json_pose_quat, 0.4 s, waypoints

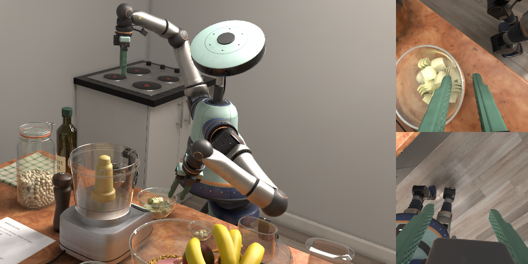R 382 -232 1310, 0 0 -100, 0 -100 0, 80. L 245 340 1036, 21 -41 -89, -97 0 -23, 30. Camera 601 1964 1901, -23 -91 -36, -97 21 8
{"right": {"position": [0.382, -0.232, 1.310], "rotation": [0.000, -1.000, 0.000, 0.000], "gripper": 0.080}, "left": {"position": [0.245, 0.340, 1.036], "rotation": [0.069, 0.670, -0.704, 0.226], "gripper": 0.030}}

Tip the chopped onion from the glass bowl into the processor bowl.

{"left": {"position": [0.246, 0.341, 1.031], "rotation": [0.068, 0.670, -0.704, 0.226]}}
